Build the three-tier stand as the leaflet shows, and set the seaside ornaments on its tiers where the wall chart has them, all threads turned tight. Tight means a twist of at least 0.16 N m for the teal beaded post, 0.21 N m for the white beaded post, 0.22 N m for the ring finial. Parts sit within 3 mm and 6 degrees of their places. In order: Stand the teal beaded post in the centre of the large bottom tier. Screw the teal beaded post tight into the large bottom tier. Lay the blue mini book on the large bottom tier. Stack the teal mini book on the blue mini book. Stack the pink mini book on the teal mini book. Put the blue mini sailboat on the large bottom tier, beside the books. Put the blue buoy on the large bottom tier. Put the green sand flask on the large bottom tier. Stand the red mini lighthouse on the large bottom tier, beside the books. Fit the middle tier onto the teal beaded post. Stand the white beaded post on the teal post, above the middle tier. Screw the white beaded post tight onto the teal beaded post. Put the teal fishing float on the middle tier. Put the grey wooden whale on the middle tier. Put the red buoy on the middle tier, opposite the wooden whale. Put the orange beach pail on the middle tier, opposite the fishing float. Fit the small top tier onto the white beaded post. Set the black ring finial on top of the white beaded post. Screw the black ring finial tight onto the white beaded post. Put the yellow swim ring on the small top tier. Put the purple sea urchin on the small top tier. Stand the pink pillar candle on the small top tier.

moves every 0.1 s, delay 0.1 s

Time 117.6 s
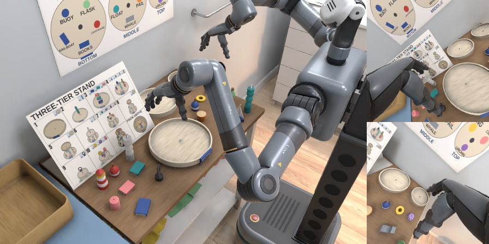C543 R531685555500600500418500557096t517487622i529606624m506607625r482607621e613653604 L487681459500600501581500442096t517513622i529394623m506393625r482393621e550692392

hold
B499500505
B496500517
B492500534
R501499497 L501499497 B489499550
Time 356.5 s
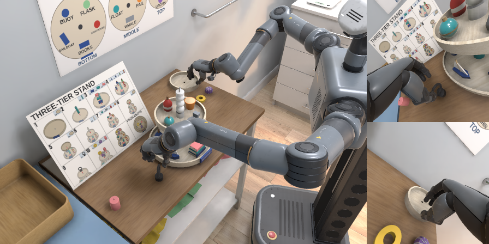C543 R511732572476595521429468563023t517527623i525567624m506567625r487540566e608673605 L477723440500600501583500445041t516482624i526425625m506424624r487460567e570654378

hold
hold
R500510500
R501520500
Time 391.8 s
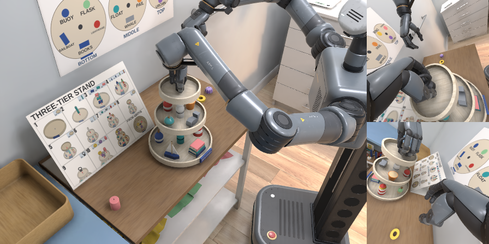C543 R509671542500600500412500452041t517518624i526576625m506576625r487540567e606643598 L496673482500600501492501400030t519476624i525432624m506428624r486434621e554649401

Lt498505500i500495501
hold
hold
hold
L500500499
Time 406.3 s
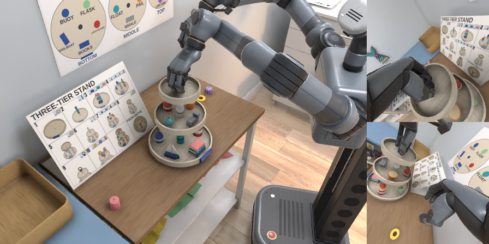C543 R508671543500600500412500452041t517518624i526576625m506576625r487540567e606643598 L495674483501600500582499558022t518472623i525436624m506432624r486438621e561624417

L501499498501559500500t500488497i500506498m500504499
L501500498501559500500t500486496i499507498
L500500498501558501500t500484495i499508497m500505498e511518460
L500499498501555501500
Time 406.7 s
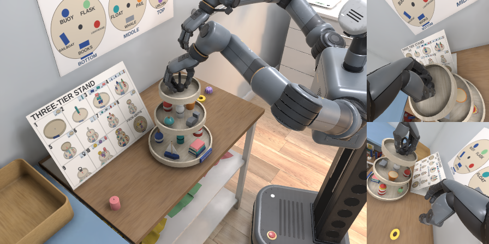C543 R509671542500600500412500452041t517518624i526576625m506576625r487540567e606643598 L496674483501600500593499464021t518472623i525436624m506432624r486438621e565631397

L499499498501553500500
L498499498501552500500t499485496e492522492
L498499499501551500500e481534499
L497499498501552500500
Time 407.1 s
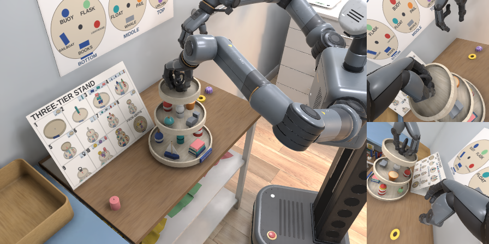C543 R509671542500600500412500452041t517518624i526576625m506576625r487540567e606643598 L496674482500600500550500414021t518472623i525436624m506432624r486438621e562641392

L497499498501555500500
R500501502 L497499500501544500500
L497499501501522499500
hold
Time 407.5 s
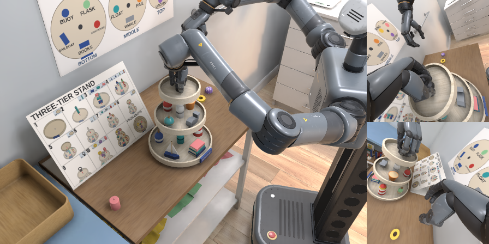C543 R509671542500600501412500452041t517518624i526576625m506576625r487540567e606643598 L496674482500600501493501400021t518471623i525436624m506432624r486438621e554648400

L498499502
R499500500
Lt499492498i500504499m500502499
Lt500499500i500499500m500500501
L498499501t500501500m500499500r500499500
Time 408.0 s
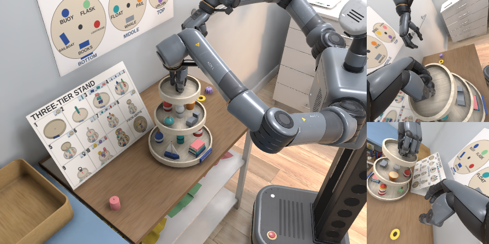C543 R509671542500600501412500452041t517518624i526576625m506576625r487540567e606643598 L496674482501600501493501400023t518473623i525435624m506432624r486438621e554648401

L498499501t500501500i500498500m500498500r500498500
Lt499501500i500498500m500497500r500497500
R500500499 L499500500t499501500i500497500m500497500r500496500
R500500499 Lt498506499i501493500m500494500r499490500
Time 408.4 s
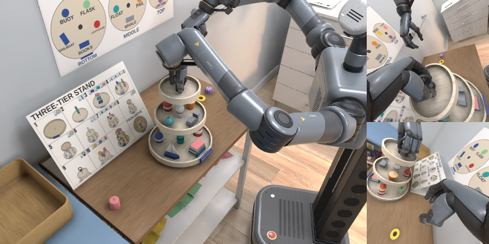C543 R509671542500600500412500452041t517518624i526576625m506576625r487540567e606643598 L496674482501600501493501400028t519476624i525433624m506429624r486435621e554648401

Lt498507499i501493500m500496500r499490500
hold
Lt499502500
L500500499
